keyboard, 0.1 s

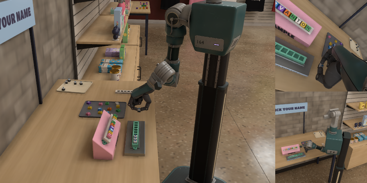R 17 618 1166, -1 100 1, -99 -1 14, 3, tips 18 33 107, 18 58 108, 7 45 63, -10 42 56, -22 42 51. Base. Camera 678, 1 41 91, 100 -2 0

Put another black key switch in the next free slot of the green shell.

> a2 f3 s27 q1 x3
